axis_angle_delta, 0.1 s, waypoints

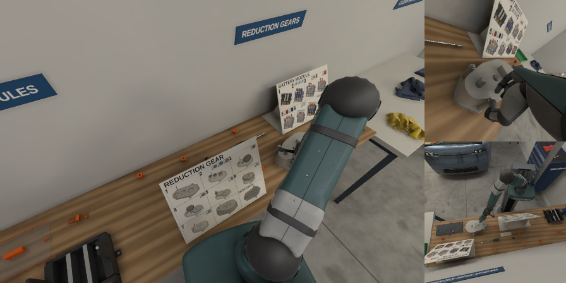R 412 -391 85, 2 -2 -100, 65 -76 2, 9, tips 18 30 106, 18 65 108, 6 43 74. Base. Head -17 50. Camera 14 150 853, 62 -19 -76, -29 -96 0

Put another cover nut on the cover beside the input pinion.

position: 0.2 0.1 -1.2; rotation: -0.26 -0.21 0.94 0.2; gripper: 1.0; thumb: 0.0 0.0 0.0; index: 0.0 0.0 0.0; middle: 0.0 0.0 -0.1
base: 0.0 0.0 0.1
head: 0.3 0.0
